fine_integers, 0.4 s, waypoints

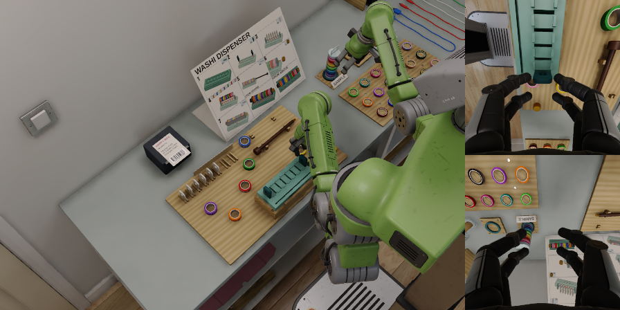R 541 -388 207, 28 0 -96, 0 100 0, 50, tips 18 -33 147, 18 33 147, -18 33 147, -18 -33 147. L 421 -67 112, 0 0 -100, 100 1 0, 36, tips 18 26 146, 18 -26 147, -18 -26 147, -18 25 146. Base. Camera -86 640 1462, 42 -33 -84, -68 -74 -5
54110,-38753,20715,-26,28612,46,5003,1842,-3275,14685,1842,3328,14677,-1842,3253,14691,-1842,-3256,14692,42089,-6734,11162,-22072,-22327,-29,3587,1835,2570,14649,1842,-2617,14656,-1842,-2572,14672,-1842,2549,14649,0,0,0

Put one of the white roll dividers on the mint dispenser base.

54092,-38754,20718,-27,28608,42,5028,1842,-3313,14658,1842,3333,14709,-1842,3333,14710,-1842,-3334,14711,43417,-5505,15571,-22070,-22334,-31,3595,1835,2584,14675,1842,-2692,14655,-1842,-2585,14680,-1842,2571,14658,1,1,-1
